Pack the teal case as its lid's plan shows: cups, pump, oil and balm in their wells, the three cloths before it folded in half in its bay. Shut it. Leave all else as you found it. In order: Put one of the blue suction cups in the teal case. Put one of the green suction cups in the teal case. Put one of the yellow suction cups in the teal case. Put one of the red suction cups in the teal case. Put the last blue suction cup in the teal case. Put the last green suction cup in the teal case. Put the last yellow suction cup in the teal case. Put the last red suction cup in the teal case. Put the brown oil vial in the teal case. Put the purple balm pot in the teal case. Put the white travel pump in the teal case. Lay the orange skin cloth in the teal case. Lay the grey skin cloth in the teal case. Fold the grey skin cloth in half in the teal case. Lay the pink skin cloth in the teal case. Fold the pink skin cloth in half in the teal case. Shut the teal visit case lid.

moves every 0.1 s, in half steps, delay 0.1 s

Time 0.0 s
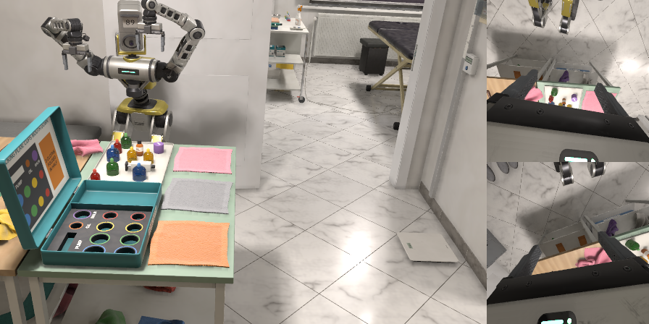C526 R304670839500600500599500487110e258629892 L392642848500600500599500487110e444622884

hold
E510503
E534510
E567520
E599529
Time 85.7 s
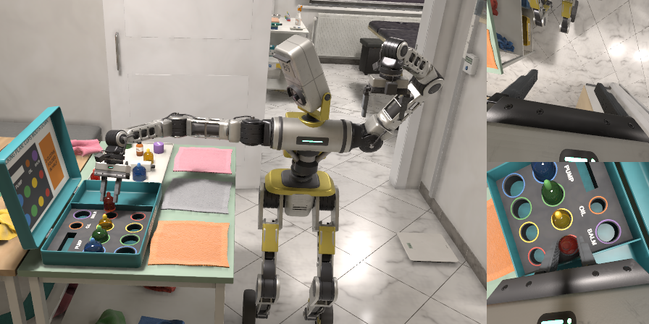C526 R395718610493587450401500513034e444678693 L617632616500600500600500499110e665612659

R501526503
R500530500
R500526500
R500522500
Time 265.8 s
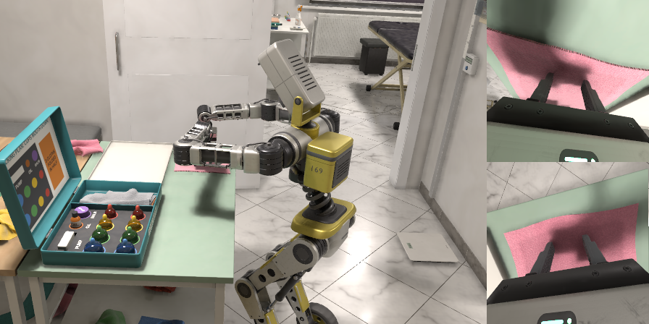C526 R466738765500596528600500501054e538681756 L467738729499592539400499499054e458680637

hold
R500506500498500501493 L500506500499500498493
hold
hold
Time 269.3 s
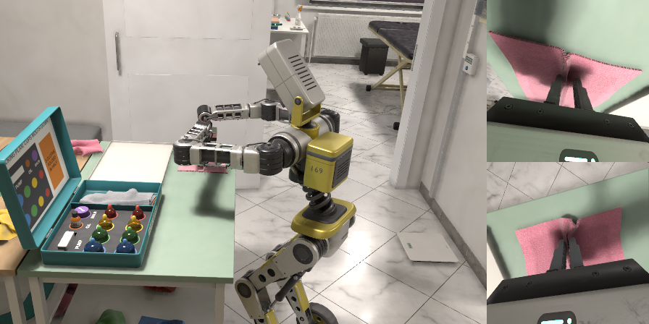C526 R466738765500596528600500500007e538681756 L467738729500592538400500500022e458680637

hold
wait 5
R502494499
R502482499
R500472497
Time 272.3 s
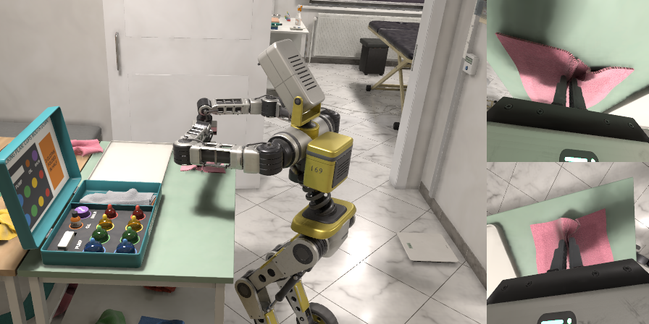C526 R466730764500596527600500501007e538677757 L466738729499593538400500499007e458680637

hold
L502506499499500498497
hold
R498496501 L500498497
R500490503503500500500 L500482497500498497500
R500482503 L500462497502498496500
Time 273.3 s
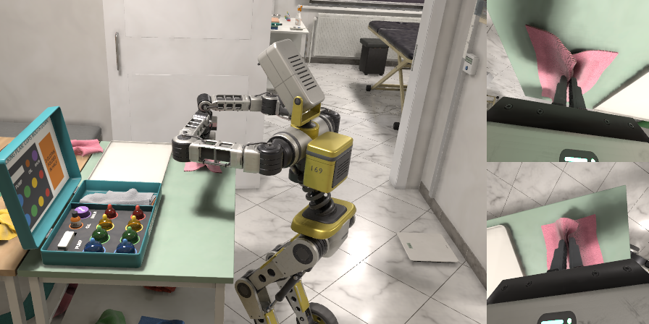C526 R466723765499595530600500502007e538674757 L467725728501591540400502498006e457676635

R488436504503490500500 L501426502503490498500
R481432504503484500500 L502430503503484498500
R476432504504478499500 L505430507503476498500
R475436503506472501500 L507434507505472497500e506456505
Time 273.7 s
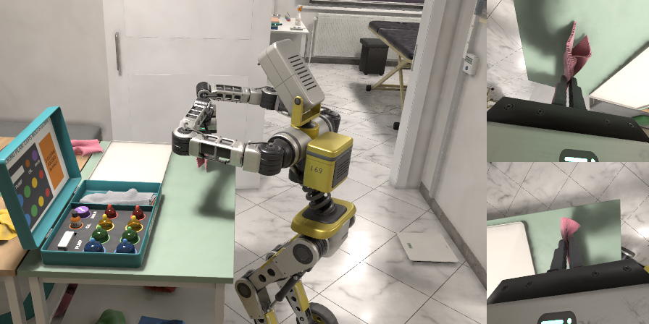C526 R462707765496594533599500513006e536665754 L467708729498590543401504486006e458667635

R472444502504468502500 L510442508506468498500e507458507
R471452501504468502500 L511452509504468499500
R470462499504468502500 L511462512504468499500
R473474500504470502500 L507472510504470499500
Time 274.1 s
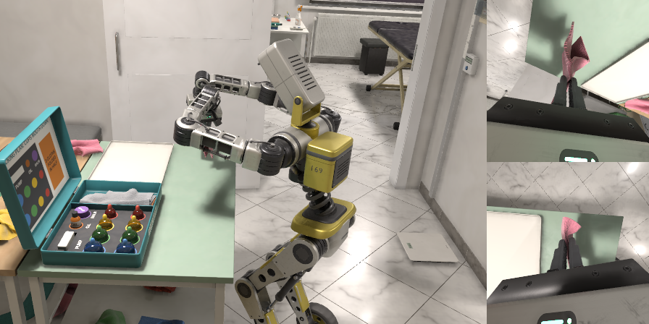C526 R456697765487593533593500536006e534660750 L469697731488589545407506464006e459659637

R477484499504476502500 L504482509504476499500
R484492499503484500500 L500490507504484499500
R493496500 L500498503502492499500
hold
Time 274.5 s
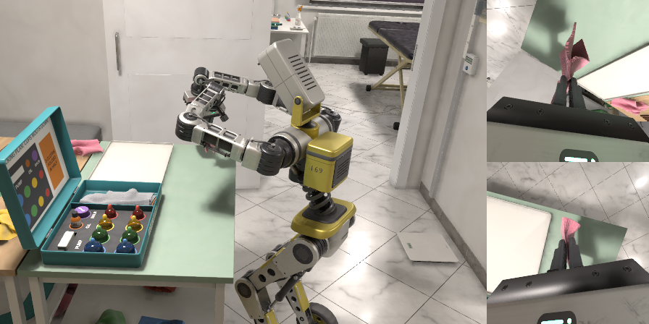C526 R453694765483593533588500547006e533659748 L470694733483587546412508453006e460657639

R498500501
hold
hold
hold
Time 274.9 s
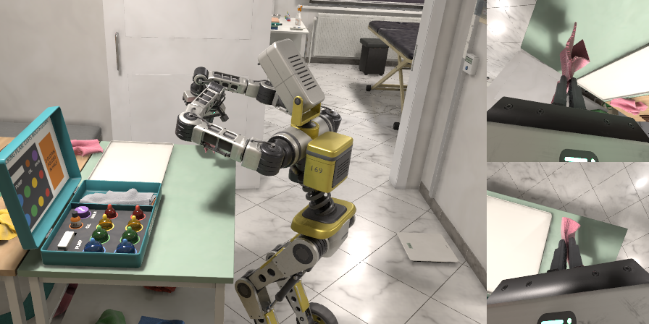C526 R453694765482593533588500547006e533658748 L470694733483587545412508453006e460657639

hold
hold
hold
hold
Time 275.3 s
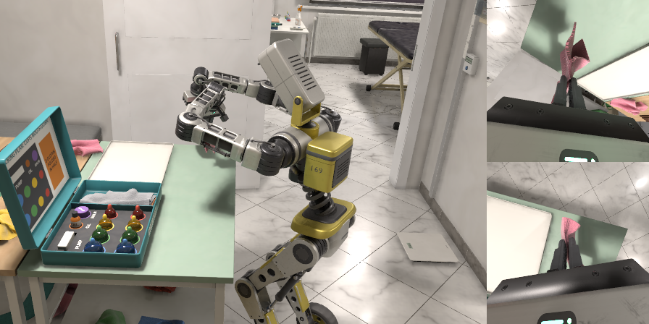C526 R453694765482593533588500547006e533658748 L470694733483587545412508453006e460657639

hold
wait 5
B500500505
B500500515
B500500528
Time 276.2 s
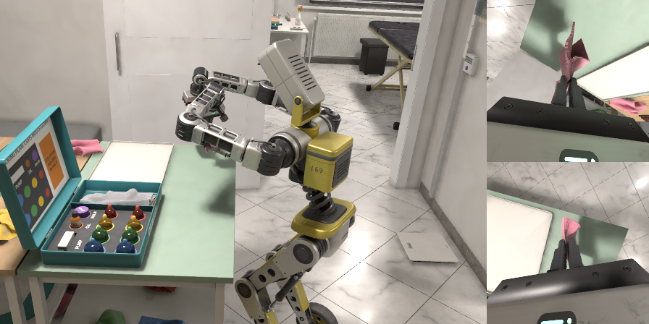C526 R452694764482593533588500548006e532658748 L469694732482587545413508452006e461657639

R499500498501498502500 B500500541
R498500497 B500500552
L501498497 B500500561
B500500568
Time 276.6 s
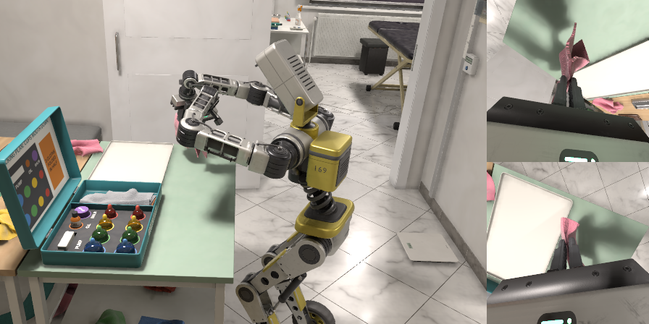C526 R436694743476593529579500562006e518658740 L458694715476587542422508439006e465657621

L498500496500498500500 B500500572
L499500498 B500500574
R498500501 B500500573
B500500570
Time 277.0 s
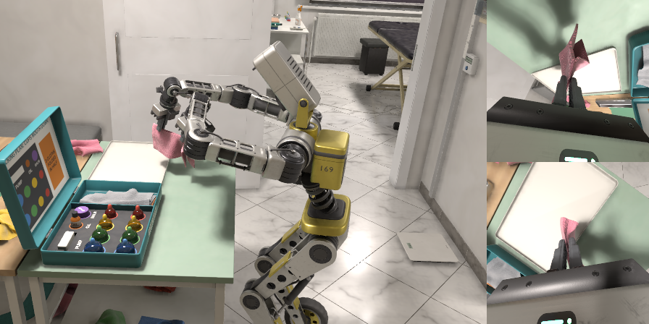C526 R419694710471593523563500578006e500658726 L447694688467587535437508422006e475657597

B500500564
B500500556
R500500502 B500500546
B500500535
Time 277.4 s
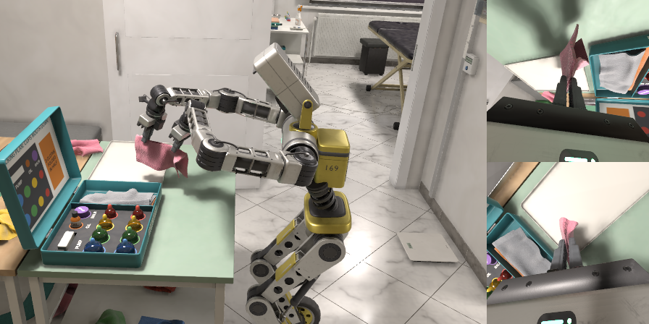C526 R412694685467593519550500587006e490658715 L444694667462587530451508413006e484657584

L502500502 B500500522
R500500504 B500500509
L500500504
hold
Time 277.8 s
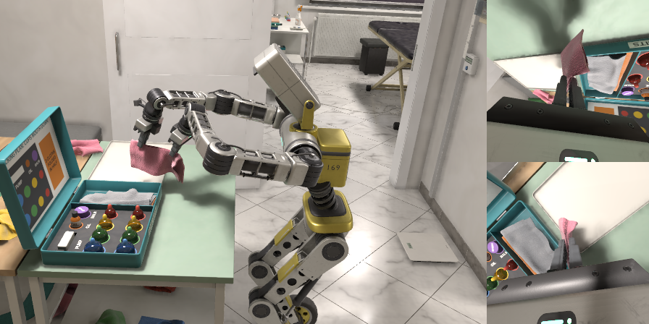C526 R411694677466593517545500589006e486658710 L443694661460587528455508411006e489657578

hold
hold
hold
hold
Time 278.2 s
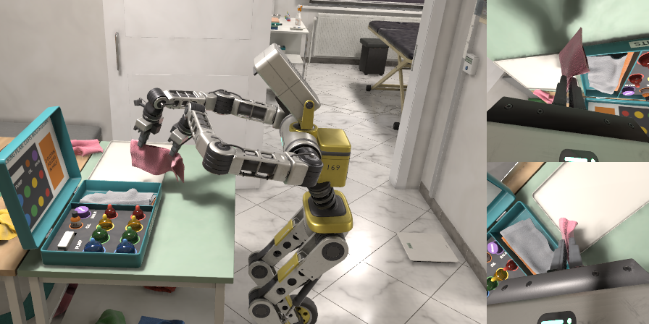C526 R411694677466593517545500589006e486658710 L443694661460587527455508411006e489657579

R500500500 L500500500500500500500
R500500504500500500500 L500500502 B500500501
R500500508 L500500506500500500500 B500500503
R502500508500502500500 L500500508 B500500506
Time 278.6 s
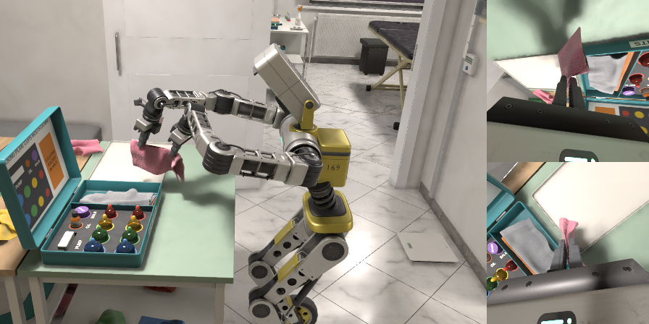C526 R411694677466593517545500589006e486658710 L443694661460587528455508411006e489657579

R502500510 L502500508500502500500 B500500508
R502500512 L502500508 B500500511
R502500518500502500500 L500500512500502500500 B500500513
R501500522500504500500 L500500516500502500500 B500500514
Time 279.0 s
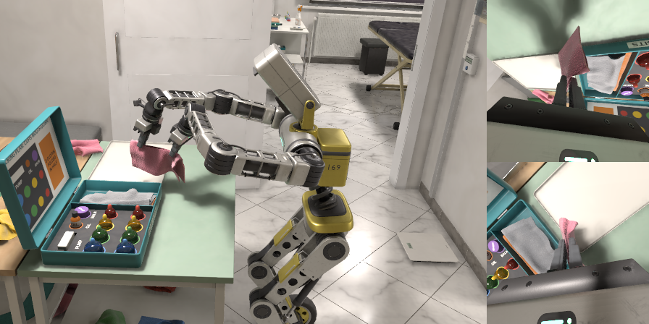C526 R411694675466593516544500590006e484659710 L443694659460587527456507410006e491657578

R503500526500504500500 L501500522500504500500 B500500516
R505500530500504500500 L503500526500506500500 B500500518
R504500534500506500500 L503498526500506500500 B500500520
R503500536500506500500 L502498528500504500500 B500500521
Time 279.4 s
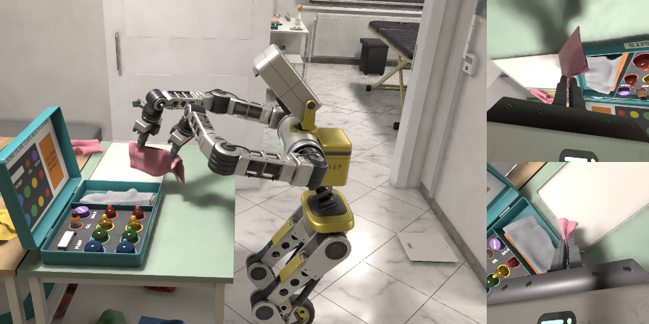C526 R411694673466593516543500590006e482659711 L443694658459587527457507410006e493657578

R504500541500506500500 L501500532500506500500 B500500522
R505500545500506500500 L502500536500508500500 B500500522
R506500547500508500500 L502500536500508500500 B500500523
R505500549500508500500 L501500538500506500500 B500500523
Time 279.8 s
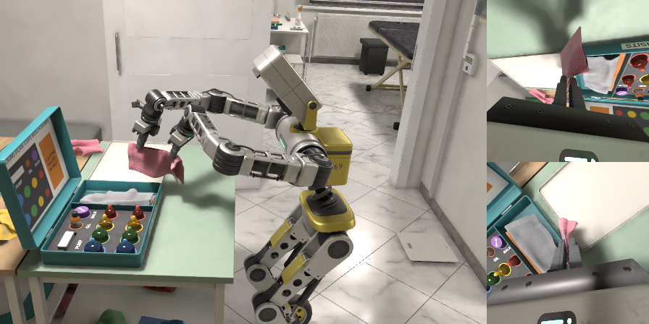C526 R410694671466593515542501591006e478659714 L443694656459587526458507410006e498657578

R504500549500508500500 L502500539500506500500 B500500523
R505500550500508500500 L501500539500508500500 B500500523
R507500550500508500500 L503500539500508500500 B500500523
R506500550500508500500 L502500539500508500500 B500500522
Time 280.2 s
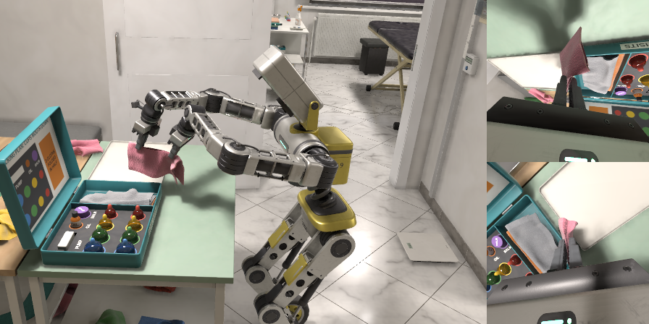C526 R410694671466593515541501591006e474660716 L443694656459587526459507409006e501657580

R505500548500508500500 L501498539500508500500 B500500521
R505500547500508500500 L501500537500508500500 B500500520
R505500545502508501500 L501500535500508500500 B500500519
R505500543502506501500 L501500534500506500500 B500500517
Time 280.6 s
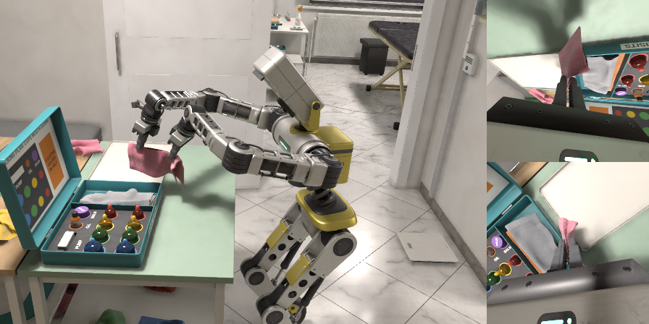C526 R410694671466593515542500591006e472660718 L443694656459588526458507409006e504658582

R505500541500506500500 L502498534500506500500 B500500515
R505500539500506500500 L501498532500506500500 B500500513
R503500535500506500500 L502500528502506501500 B500500511
R503500528500504500500 L501500522502504501500 B500500508
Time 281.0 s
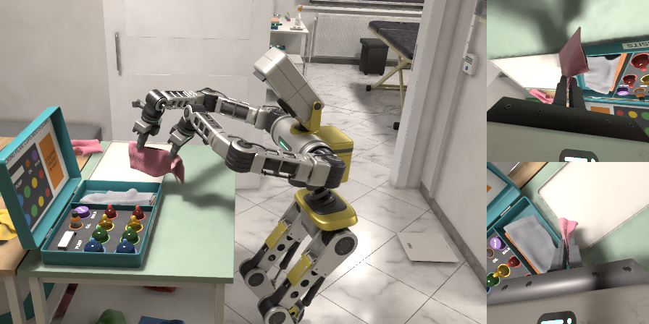C526 R410694673466593516542500591006e471661720 L443694658460588526457507410006e506658584

R504500525500504500500 L500500517500502500500 B500500506
R503500522 L501498515500502500500 B500500504
R501500515500502500500 L500500513500502500500
R500500511 L501500509
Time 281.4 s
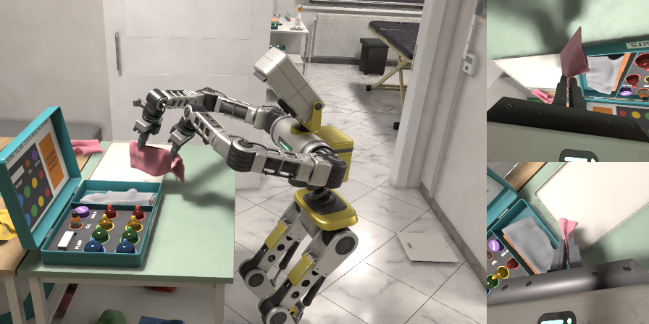C526 R411694675466593516544500590006e471661723 L443694660460587527456508410006e506658587

R501500509 L502500507
R501500504500500500500 L501498504500500500500
R499500502
L500500500
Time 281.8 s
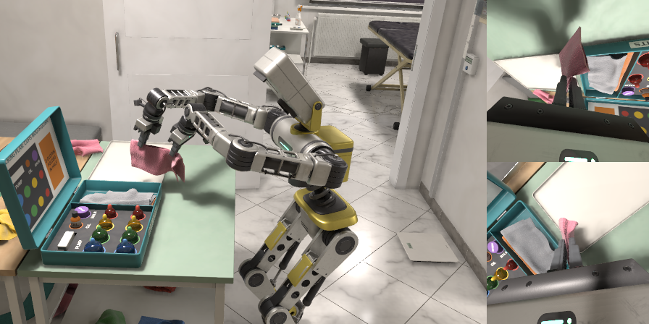C526 R411694677466593516545501590006e471661724 L443694661460587528456508411006e506658587

hold
hold
R500500500
hold
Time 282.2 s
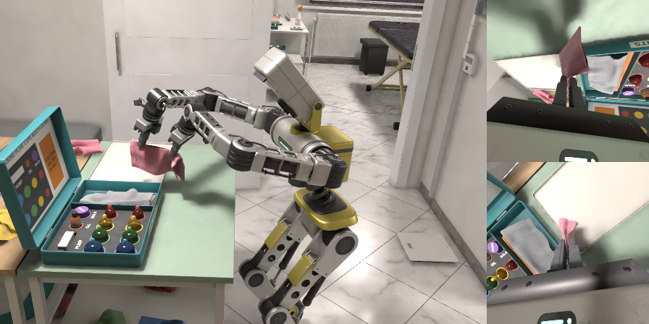C526 R411694677466593516545500590006e471661724 L443694661460587528456508411006e506658588

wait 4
R486500497499494502500 L490498503504494501500
R472502496499488502500 L478500507508488501500
R462502495499484504500 L471502511513484500500
R458502493500482506500 L466502511515480501500
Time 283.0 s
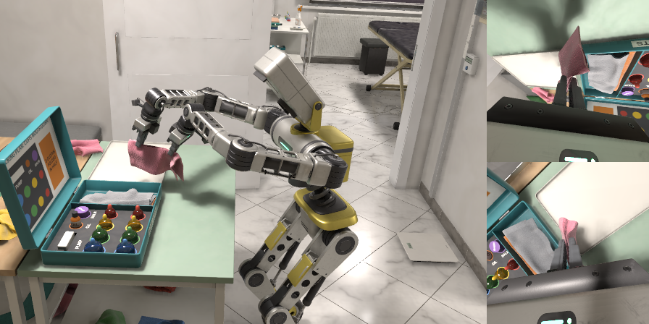C526 R407694676465592514539501592006e470661722 L440694662458586529461511409006e506659589

R454502492500480506500 L464500513516478502500
R450502491498480506500 L460502516518478502500
R446502489495478507500 L458502517520476503500
R446502489497478508500 L456502516520476503500
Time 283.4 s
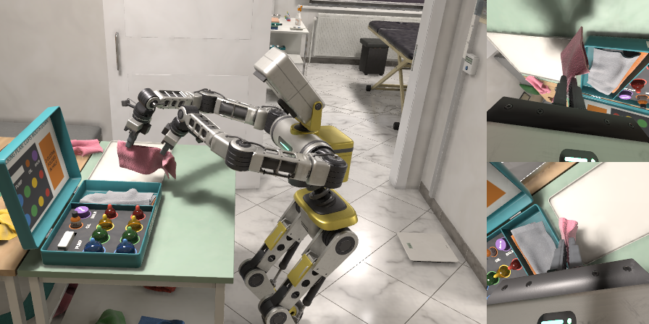C526 R397695674460591507526504597006e469662718 L432695665452582532475522406006e505661594

R448502490497478508500 L456500516520476505500
R450502491495480507500 L456500516520476505500
R454502492495480507500 L458500517518476504500
R458502492498482506500 L462502516517478506500
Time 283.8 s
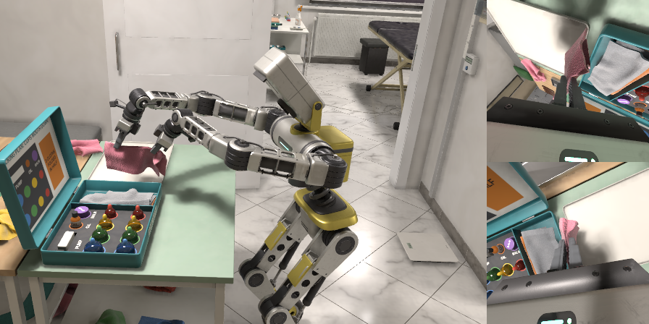C526 R387695672456590499512507599006e468663714 L423695668445576534489534406006e505663599

R465500492498484506500 L467500514515482505500
R471500492498486506500 L475500510511486504500
R482500496 L487500508508492503500
hold
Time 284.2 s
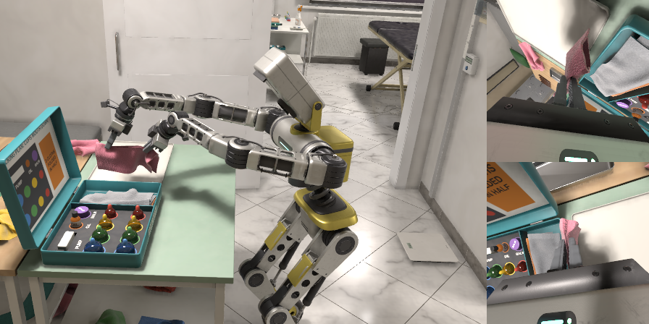C526 R379695671453588492499509600006e467663707 L415695671437570533500543410006e505665607

hold
L502498501
hold
hold
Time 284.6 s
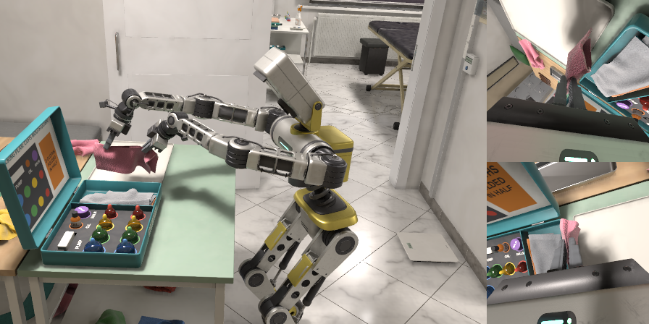C526 R379695670453588492499509600006e467663706 L415695671437570534500544410006e505665607

hold
hold
hold
hold
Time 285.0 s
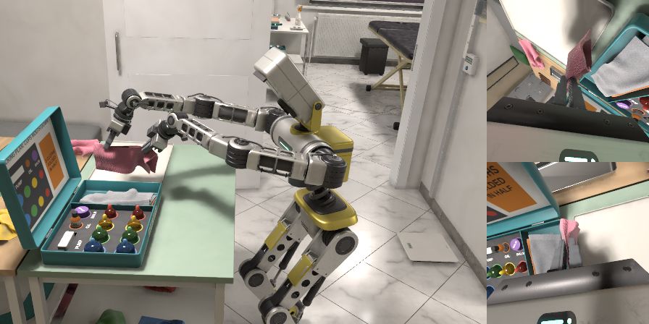C526 R379695670453588492499509600006e467663706 L415695671437570534500544410006e505665607

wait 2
R498522499497500501500 L504520499
R498542499 L504540499501498498500
R498552499497500503500 L503548499
R498548495 L505546498
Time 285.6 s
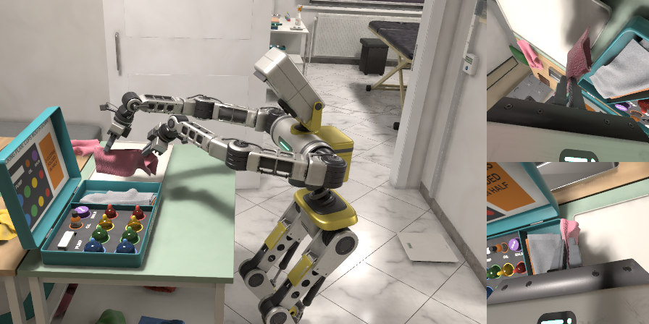C526 R379700670453588491499510600006e467665708 L415700670437570533501544410006e504667606

R499538480497500503500 L507536481496500499500
R498528463497500503500 L506526466490500499500
R498522457497500503500 L504520459486502497500
R499520455498500506500 L505520457487502495500
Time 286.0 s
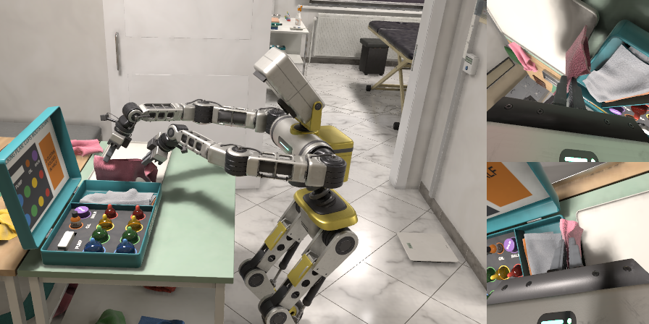C526 R379708666452587489499512599006e467670708 L415708666437571530502540408006e504670602

R499520455498502506500 L505520455486500497500
R499522455497502508500 L505520455488500498500
R500522453497500509500 L505520455488500498500
R497520454497500508500 L505522455488500498500
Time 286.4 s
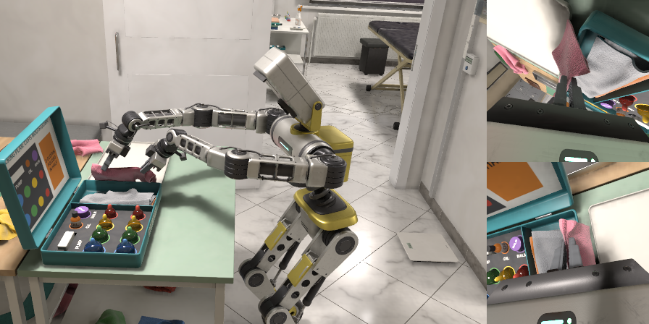C526 R379712656449585489499513599006e467672703 L415712656438575524501531405006e504671596

R498518459496502505500 L504518459490500499500
R498516463496502505500 L505516463492500499500
R499516466 L506514466492500499500
R499514468497500503500 L504514470492500499500
